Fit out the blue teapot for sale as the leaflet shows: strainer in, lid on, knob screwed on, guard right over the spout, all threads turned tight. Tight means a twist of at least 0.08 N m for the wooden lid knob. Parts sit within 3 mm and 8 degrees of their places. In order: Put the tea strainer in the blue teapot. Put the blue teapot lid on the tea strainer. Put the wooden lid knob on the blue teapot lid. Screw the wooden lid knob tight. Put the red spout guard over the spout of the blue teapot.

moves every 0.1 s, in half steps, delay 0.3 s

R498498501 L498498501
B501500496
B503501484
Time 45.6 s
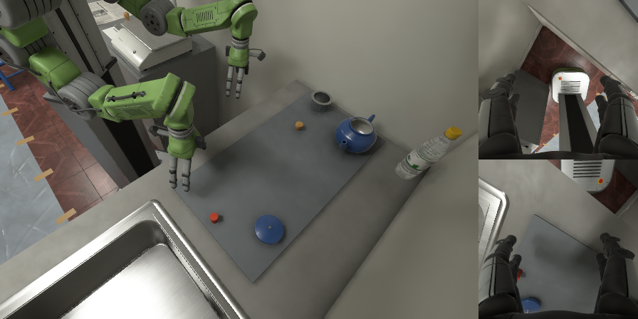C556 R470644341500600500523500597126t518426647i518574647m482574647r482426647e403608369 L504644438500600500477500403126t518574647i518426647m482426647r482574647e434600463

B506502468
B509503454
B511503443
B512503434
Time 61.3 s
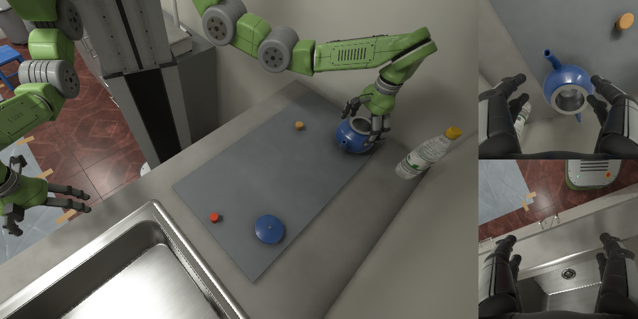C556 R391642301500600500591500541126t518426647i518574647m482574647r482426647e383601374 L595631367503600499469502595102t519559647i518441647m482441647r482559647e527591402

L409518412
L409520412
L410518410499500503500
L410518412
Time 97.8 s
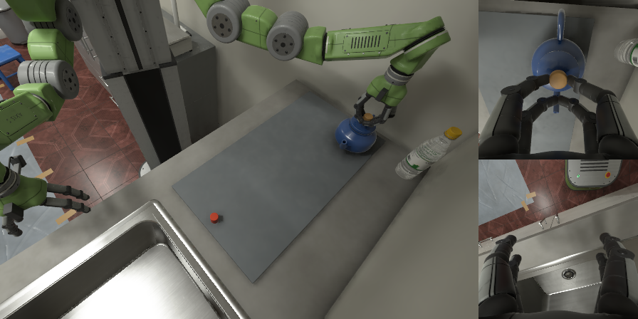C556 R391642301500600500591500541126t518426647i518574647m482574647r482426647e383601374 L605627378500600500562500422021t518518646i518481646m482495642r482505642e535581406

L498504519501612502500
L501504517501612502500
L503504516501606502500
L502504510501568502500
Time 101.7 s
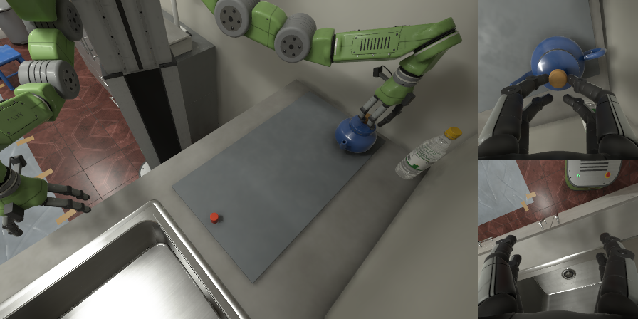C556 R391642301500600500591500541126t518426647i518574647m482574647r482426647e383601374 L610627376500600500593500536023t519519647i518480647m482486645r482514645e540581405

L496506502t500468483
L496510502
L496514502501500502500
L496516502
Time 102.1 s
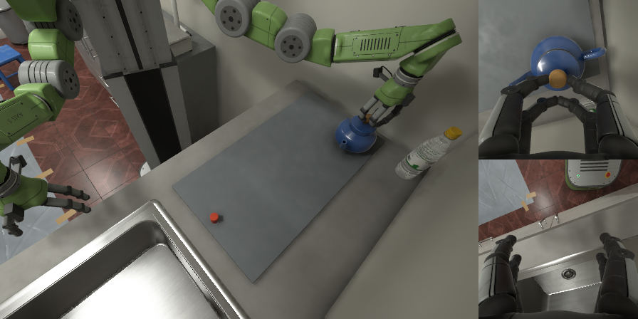C556 R391642301500600500591500541126t518426647i518574647m482574647r482426647e383601374 L610627376500600500593500536021t519517646i518481646m482495640r482505640e540581405

hold
hold
L489516501500544500500
L482518499500588500500
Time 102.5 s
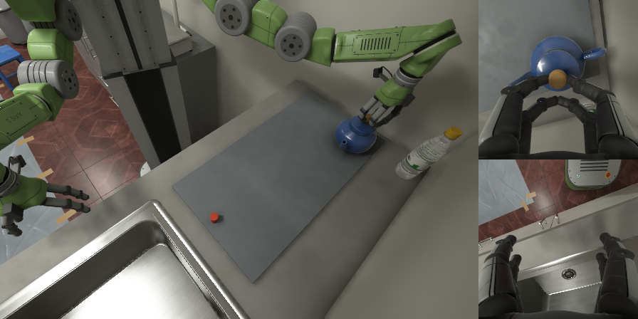C556 R391642301500600500591500541126t518426647i518574647m482574647r482426647e383601374 L610627376500600500593500536021t519517646i518481646m482495640r482505640e541580404

L479518503499606503500
L478518506499608503500
L480518509499608503500
L482518513499608503500
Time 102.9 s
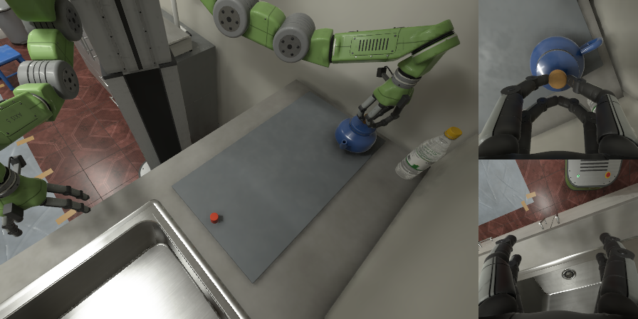C556 R391642301500600500591500541126t518426647i518574647m482574647r482426647e383601374 L609628376501600501600499506021t519517646i518481646m482495640r482505640e539581404

L485518516499610503500
L486518517501610502500
L491518518502608504500
L495518518500608504500
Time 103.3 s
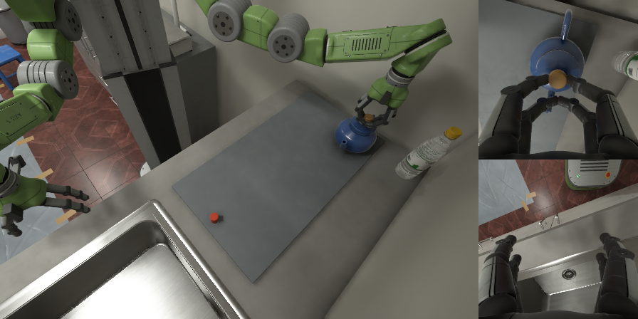C556 R391642301500600500591500541126t518426647i518574647m482574647r482426647e383601374 L605628377501600500574499433021t519517646i518481646m482495640r482505640e536582406

L498518519500610504500
L499518518502602504500
L497518512502564504500
Li501544474
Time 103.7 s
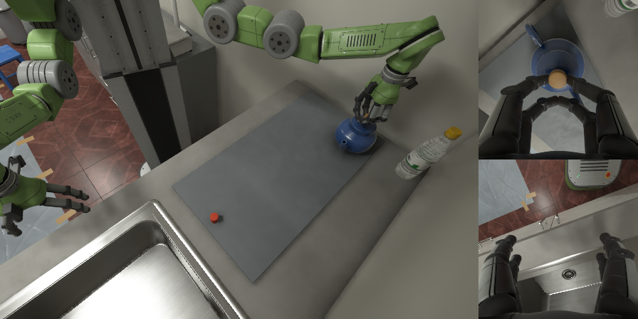C556 R391642301500600500591500541126t518426647i518574647m482574647r482426647e383601374 L604628380502600500504500400021t519517646i518480646m482495640r482505640e533581408

L496518502500506504500i501544474
Li501544474
Li502544474
L496516502t499476489i501535483m500520489r500480489
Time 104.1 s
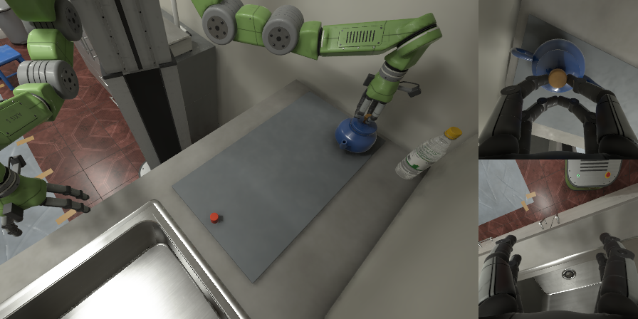C556 R391642301500600500591500541126t518426647i518574647m482574647r482426647e383601374 L604628382502600500457501410021t520517645i518480646m482495640r482505640e532579409

L493506503t500491497i501513496m500507497r500493497
L490496502t500501500i500500501m500499500r500501500
L490494502t500501500i500499500
L493496503t500501500i500499500m500499500r500501500
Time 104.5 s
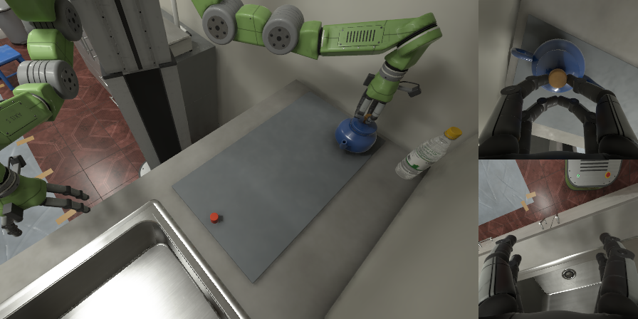C556 R391642301500600500591500541126t518426647i518574647m482574647r482426647e383601374 L604628382502600500457500410021t519518646i518480646m482495641r482505641e532579409

Lt500502500i500499500m500499500r500501500
L495492503t500505499i500495499m500492501r500508501
L496480502t499511500i500491500m500483504r500517504
L498468501t499508500i500493500m500482504r500518504
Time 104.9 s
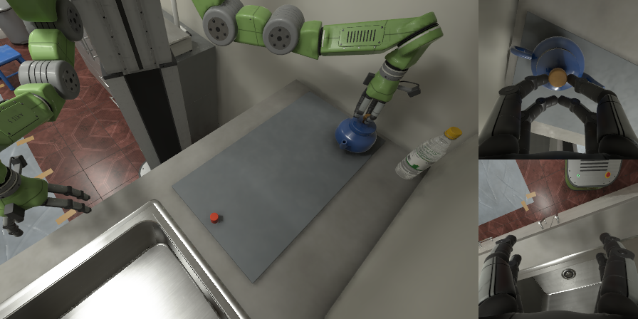C556 R392642301500600500591500541126t518426647i518574647m482574647r482426647e383601374 L603627383500600500456500410026t520520646i518478647m482493641r482507641e532578410

L498468501t499504501m500486504r500514504
L496476502t500501501m500492502r500508502
L496486502
Lm500498500r500502500
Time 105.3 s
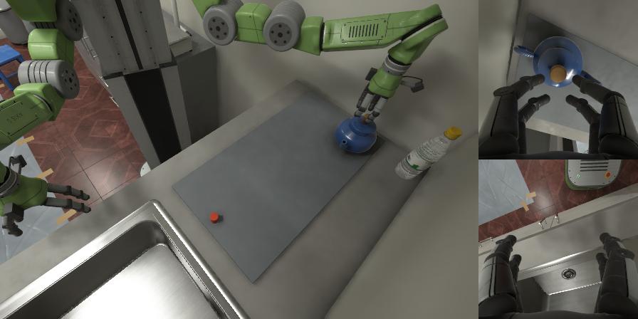C556 R391642301500600500591500541126t518426647i518574647m482574647r482426647e383601374 L603623383500600500456500410043t519529646i518471646m482477645r482523645e532576409

Lr500502500
Lm500499500
hold
hold
L473494484501500502500t500504500i500496500m500496500r500504500
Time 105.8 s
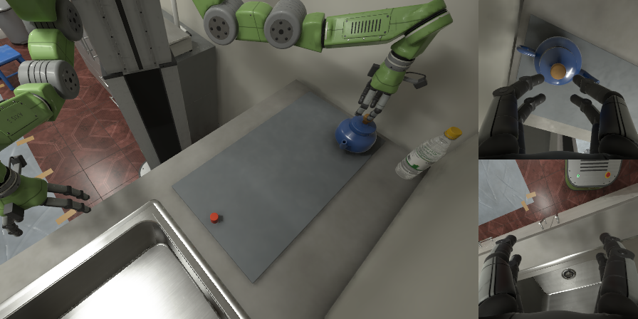C556 R391642301500600500591500541126t518426647i518574647m482574647r482426647e383601374 L603621383500600500456500410044t519530647i518470646m482471646r482530646e532574409

L445492466502500504500
L417498450505500506500
L399508439506500508500
L392516433505500511500
L391520432506500513500
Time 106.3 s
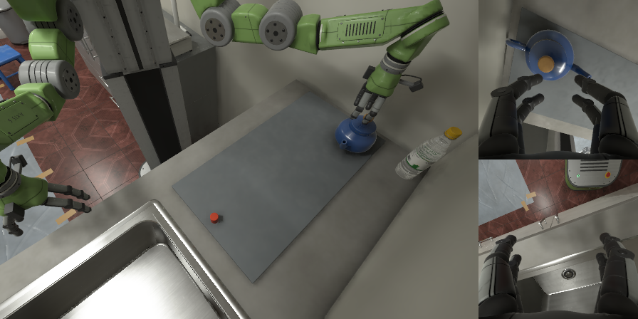C556 R392642301500600500591500541126t518426647i518574647m482574647r482426647e383601374 L596620378499600501456500410050t519533647i518467646m482468646r482533646e529575408

L394524433507500515500
Re499502498 L394526434508500516500e462494471
L394526434506500517500
L394526433506500517500
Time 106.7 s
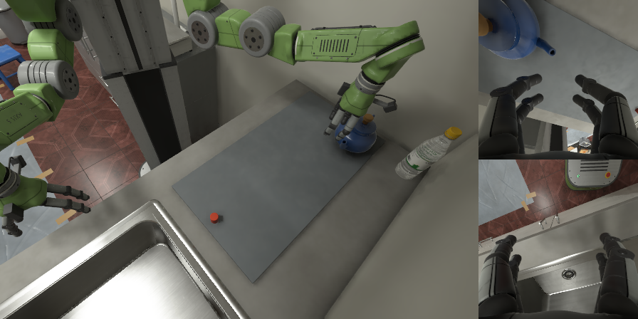C556 R391642301500600500591500541126t518426647i518574647m482574647r482426647e383601374 L573624363492600505456501410051t519534647i518467646m482467646r482533646e517577403

L395528434508500518500
L396526433508500516500
L396526434506500517500
L395526434506500517500
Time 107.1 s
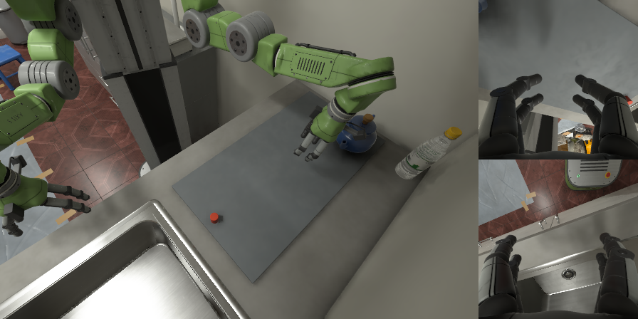C556 R391642301500600500591500541126t518426647i518574647m482574647r482426647e383601374 L551630349480597511456501410051t519534647i518467646m482467646r482534646e509578397

L395526436507500515500
L397526435506500513500
L396526434504498514500e475516452
L396526434504498514500e475512452
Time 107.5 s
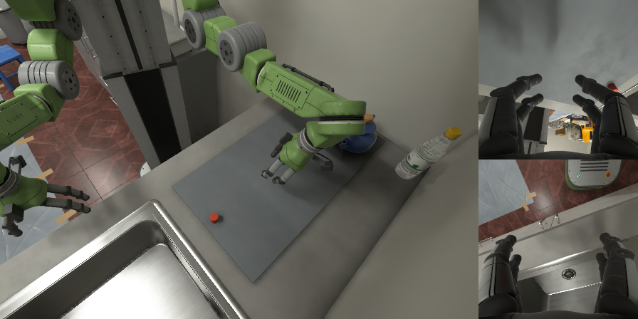C556 R391642301500600500591500541126t518426647i518574647m482574647r482426647e383601374 L528635334469593516456501410051t519534647i518467646m482467646r482534646e504580388

L396524434503500512500
L400520436502500510500
L413514446500498509500
L430510460498498505500
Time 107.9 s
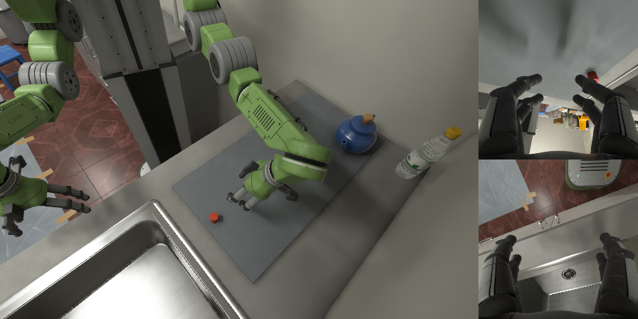C556 R391642301500600500591500541126t518426647i518574647m482574647r482426647e383602374 L505642319460589521456502410051t519534647i518466646m482467646r482534646e498582377

L461504478
hold
hold
hold
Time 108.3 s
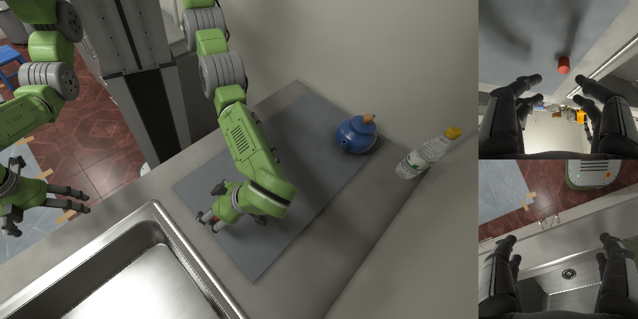C556 R391642300500600500591500541126t518426647i518574647m482574647r482426647e383602374 L488645308456587523456501410051t519534647i518466646m482467646r482534646e492586367

hold
L501498502501500502500
hold
hold
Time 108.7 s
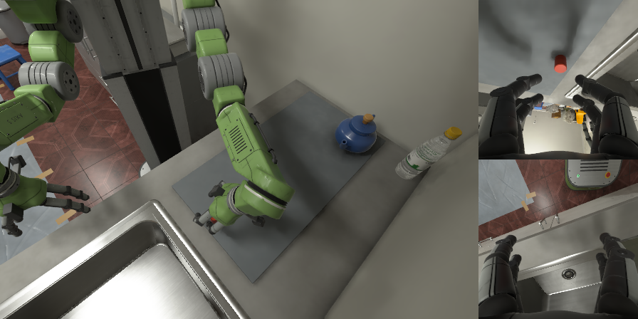C556 R391642301500600500591500541126t518426647i518574647m482574647r482426647e383602374 L488645308455587522456500410051t519534647i518466646m482467646r482534646e492586368

hold
hold
L502498504
L504500505
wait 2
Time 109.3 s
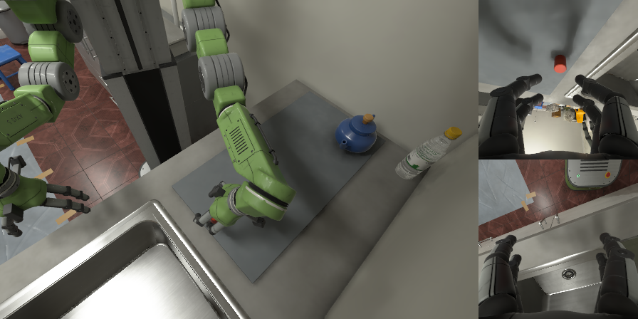C556 R391642301500600500591500541126t518426647i518574647m482574647r482426647e383602374 L488645308455586523456500410051t519534647i518466646m482467646r482534646e492586367

hold
L495520503t500495500i500504500m500504500r500496500
L491540504t500490500i500510500m500510500r500490500
L493542503t500488500i500512500m500512500r500488500
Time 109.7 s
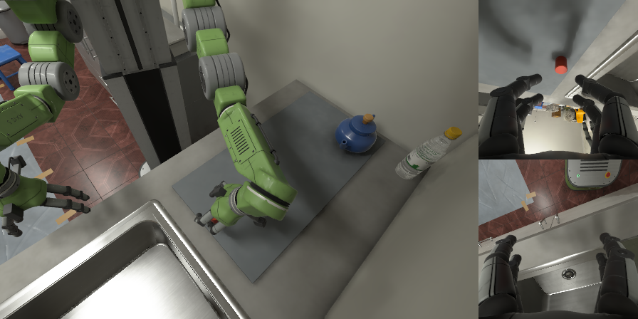C556 R391642301500600500591500541126t518426647i518574647m482574647r482426647e383602374 L488645308455586523456500410051t519534647i518466646m482467646r482534646e492586367

L496532502t500487500i500512500m500511500r500488500
L499518503t500487500i500511500m500511500r500488500
L500504504497500499500t500494500i500511500m500510500r500489500
Lt500499499i500499500m500505500r500495500
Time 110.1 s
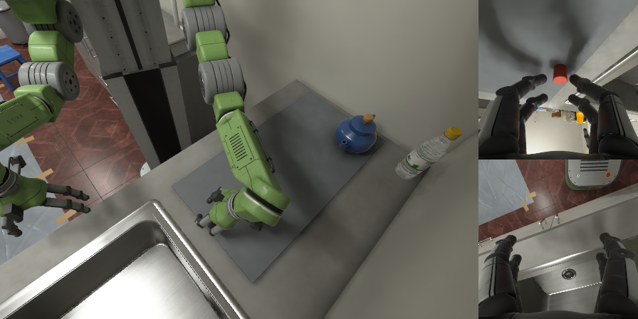C556 R391642301500600500591500541126t518426647i518574647m482574647r482426647e383602374 L487652308455586523456501410031t519523647i518476646m482477646r482524646e492589367

Lt500497499i500502499
Lt500492497i500507497m500503498r500496498
Lt500490497i500514496m500508496r500491496
Lt500489496i500517494m500511495r500489495
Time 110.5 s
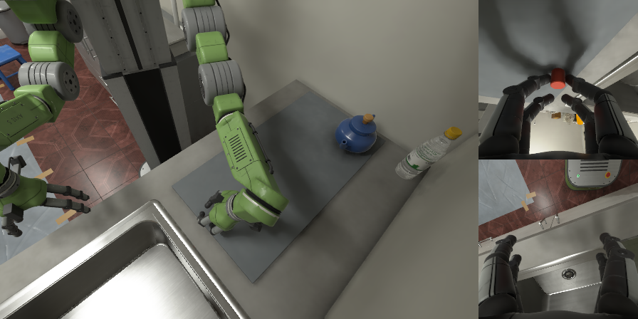C556 R391642301500600500591500541126t518426647i518574647m482574647r482426647e383602374 L487654308455587522456500410020t519517647i518480647m482486646r482514647e492591367

hold
hold
hold
hold
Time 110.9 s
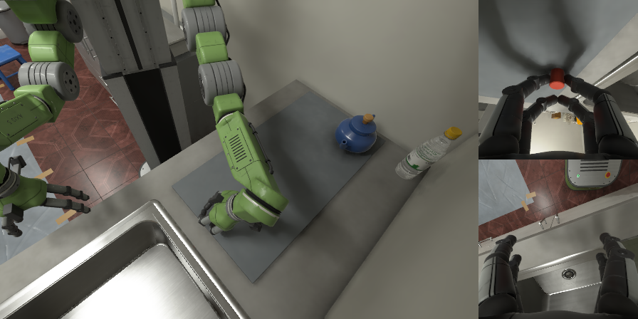C556 R391642301500600500591500541126t518426647i518574647m482574647r482426647e383602374 L487654308455587522456500410017t519515647i518481647m482493643r482506643e492591367

L523484516503494497500
L551468529503488492500
L577458543505480487500
L596456555507474481500
L607456560508468479500
L610460561509462476500
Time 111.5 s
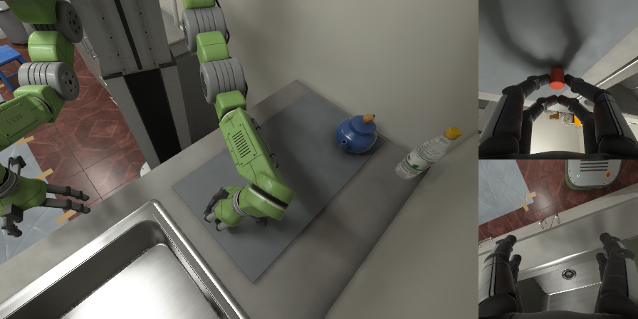C556 R391642300500600500591500541126t518426647i518574647m482574647r482426647e383602374 L492651310457588521460502408017t519515647i518481647m482493643r482506643e493591370

L609462559508458474500
L607464560508456474500
L610466561506454475500
L610468561503454474500
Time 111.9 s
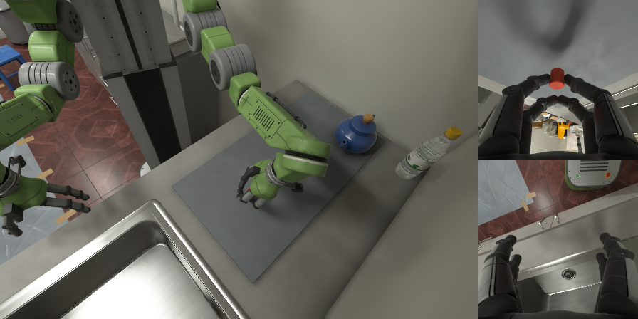C556 R391642301500600500591500541126t518426647i518574647m482574647r482426647e383602374 L514642322466593515484510402017t519515647i518481647m482493643r482506643e499588380

L610470561502454475500
L611472563501454478500
L613476562499454478500
L611480559497458479500
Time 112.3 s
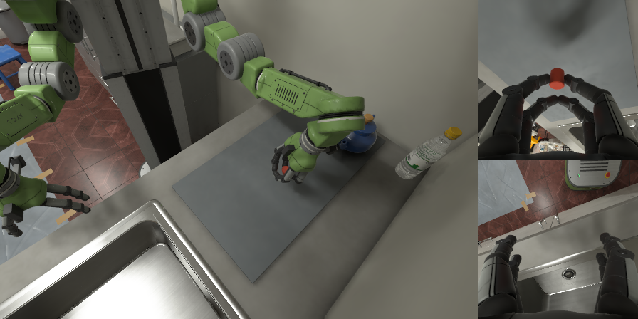C556 R391642301500600500591500541126t518426647i518574647m482574647r482426647e383602374 L541634336481598508524513404017t519514647i518481647m482493643r482506643e506586391

L609486559496464482500
L604490558498468486500
L580494544498478490500
L552498531497488493500
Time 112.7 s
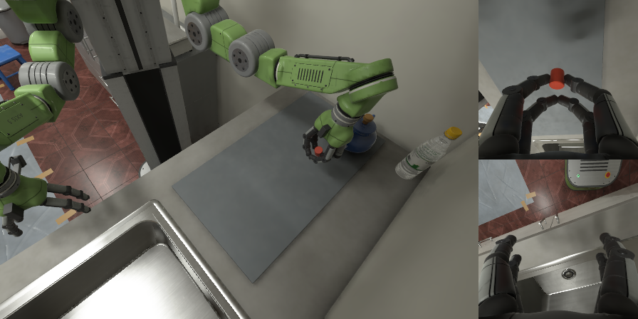C556 R391642301500600500591500541126t518426647i518574647m482574647r482426647e383602374 L566630349494600502555505417017t519514647i518481647m482493643r482506643e515588396

L525500515
L504498505
hold
hold
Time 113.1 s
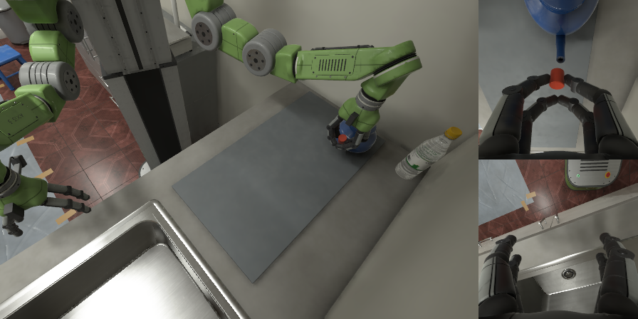C556 R392642301500600500591500541126t518426647i518574647m482574647r482426647e383602374 L582630357499600500567500426017t519514647i518481647m482493643r482506643e521589399

hold
L499498503
L499498503500498500500
L501502502500496500500
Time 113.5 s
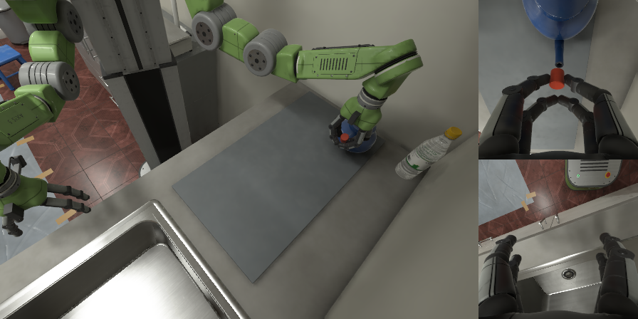C556 R391642301500600500591500541126t518426647i518574647m482574647r482426647e383602374 L582629357500600500567500426017t519514647i518481647m482493643r482506643e521589399

L503506501500496500500
L503508503500494500500
L503506503
L503508503500496500500
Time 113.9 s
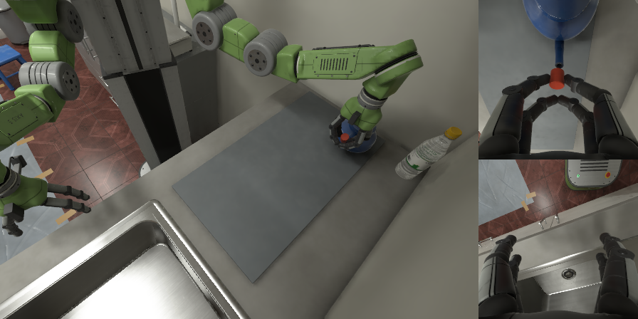C556 R391642301500600500591500541126t518426647i518574647m482574647r482426647e383602374 L582630357500600500568500427017t519514647i518481647m482493643r482506643e521589399

L503508503499496498500
L503508505
L503508505
L502506504
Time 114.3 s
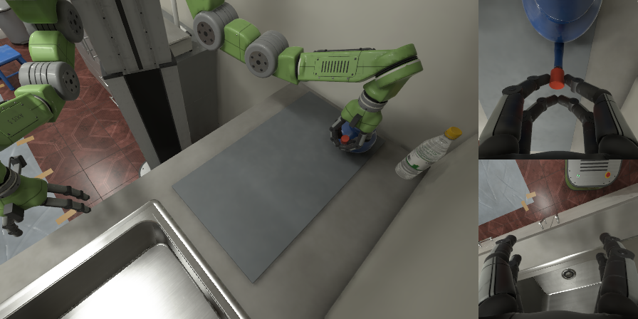C556 R391642301500600500591500541126t518426647i518574647m482574647r482426647e383602374 L584632357499600500570500429017t519514647i518481647m482493643r482506643e522590399

L502506504
L501508506
L501508506
L503508505
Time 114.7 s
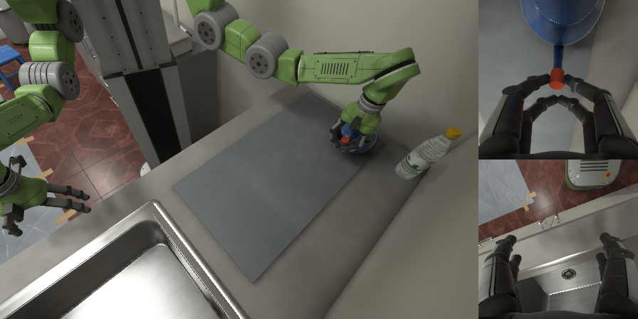C556 R391642301500600500591500541126t518426647i518574647m482574647r482426647e383602374 L585634358500600500571500430017t519514647i518481647m482493643r482506643e522591399

L503508505
L503508505
L501508506
L501506506
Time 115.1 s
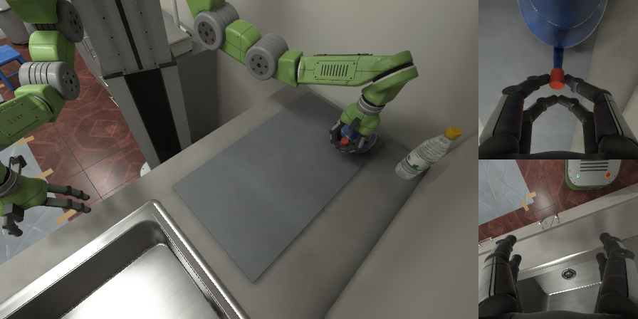C556 R391642301500600500591500541126t518426647i518574647m482574647r482426647e383602374 L586636359500600500571500430017t519514647i518481647m482493643r482506643e522593399

hold
hold
hold
hold
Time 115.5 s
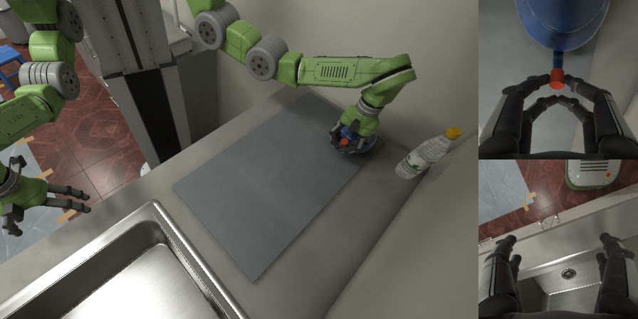C556 R391642301500600500591500541126t518426647i518574647m482574647r482426647e383602374 L586638360500600500571500430017t519514647i518481647m482493643r482506643e523594400

hold
L496500502
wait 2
L497498499t500491497i500515495m500503499r500497499
Lt500496499i500507498m500502500r500498500
Lt500501500i500499500m500499500r500501500
L496496502
L496494502t500502500i500499500m500498500r500502500
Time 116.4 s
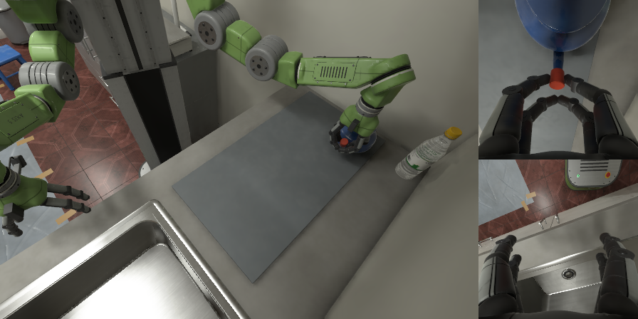C556 R391642301500600500591500541126t518426647i518574647m482574647r482426647e383602374 L586638360500600500571500430017t519515647i518481647m482493643r482506643e522594400

L496488502t500502500i500498500m500498500r500502500
L498474501t500504500i500496500m500496500r500504500
L498460501t500509500i500491500m500487502r500514502
L498458501t500510500m500484503r500517503
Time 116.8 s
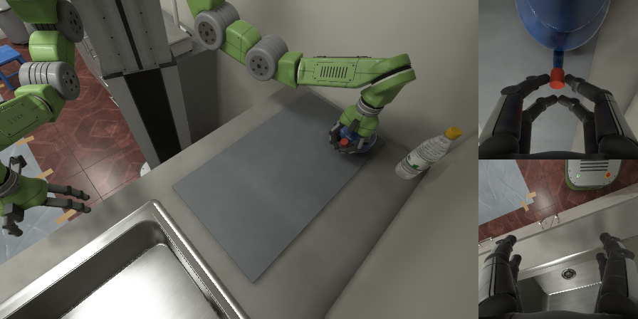C556 R391642301500600500591500541126t518426647i518574647m482574647r482426647e383602374 L586638360500600500571500430022t519517647i518479647m482492643r482508643e522593400

L496466502t500507499i500496499m500486502r500514502
L496480502r500508501
Lm500496501r500504501
Lm500498501
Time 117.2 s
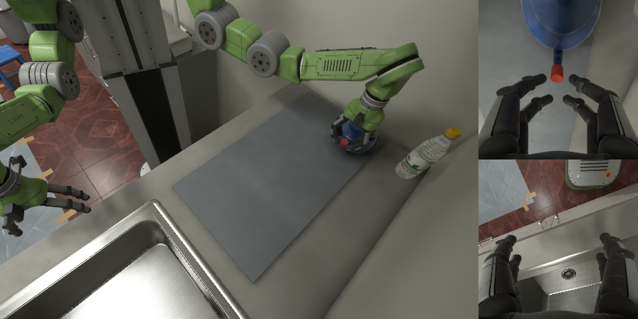C556 R391642301500600500591500541126t518426647i518574647m482574647r482426647e383602374 L586631359500600500571499430037t519525647i518472647m482481645r482519645e523590399

hold
L494498501t500503500i500497500m500496500r500504500
L476496500t500508500i500492500m500491500r500509500
L451492499t500513500i500487500m500486500r500514500
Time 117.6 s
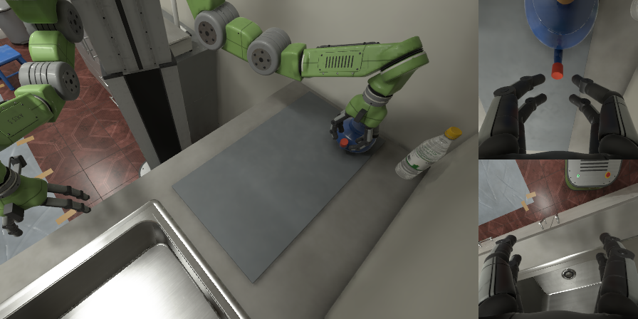C556 R391642301500600500591500541126t518426647i518574647m482574647r482426647e383602374 L586629359500600500571500430041t519528646i518472646m482472647r482527647e523588399

L421488497t500511500i500488500m500488500r500512500
L399484496
L390488496
L395496496
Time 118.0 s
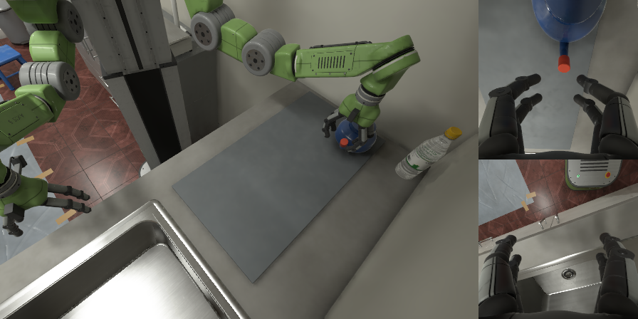C556 R392642301500600500591500541126t518426647i518574647m482574647r482426647e383602374 L577628359501600499571499430064t519540646i518460646m482460647r482539647e516591401

L414508496503500503500
L439516497
L469514499
hold
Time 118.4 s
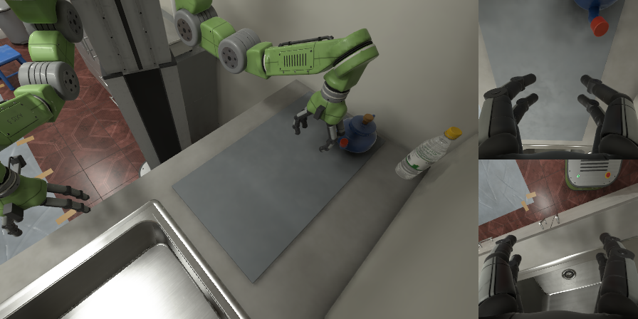C556 R391642301500600500591500541126t518426647i518574647m482574647r482426647e383602374 L557627358502600499571498430069t519542646i518457646m482458647r482542647e504593405

hold
hold
hold
hold
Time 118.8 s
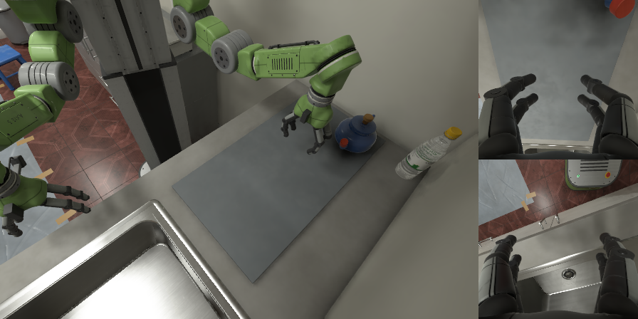C556 R391642301500600500591500541126t518426647i518574647m482574647r482426647e383602374 L551629357500600501571500430069t519542646i518457646m482457647r482542647e499594406

hold
hold
hold
hold
